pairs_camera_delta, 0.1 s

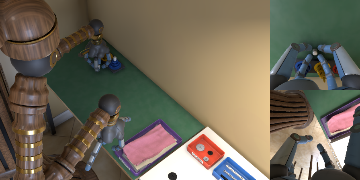R -110 231 1552, -6 63 78, 83 46 -31, 28, tips 0 -24 179, 146 0 157, 0 24 179, -146 0 158. L -211 -142 2106, -3 66 75, -100 -8 3, 35, tips 0 27 179, 28 0 179, 0 -28 179, -28 0 179. Base. Camera 2297, 3 -66 -75

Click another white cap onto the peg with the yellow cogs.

R: position x=+0 y=+0 z=+0 thumb thumb_x=+0 thumb_y=+0 thumb_z=+0 index index_x=+0 index_y=+0 index_z=+0 middle middle_x=+0 middle_y=+0 middle_z=+0 ring ring_x=+0 ring_y=+0 ring_z=+0 | L: position x=+0 y=+0 z=+0 grip=-6 thumb thumb_x=+0 thumb_y=-5 thumb_z=+0 index index_x=-5 index_y=+0 index_z=+0 middle middle_x=+0 middle_y=+5 middle_z=+0 ring ring_x=+6 ring_y=+0 ring_z=+0 | base forward=+0 left=+0 turn_left=+0.0
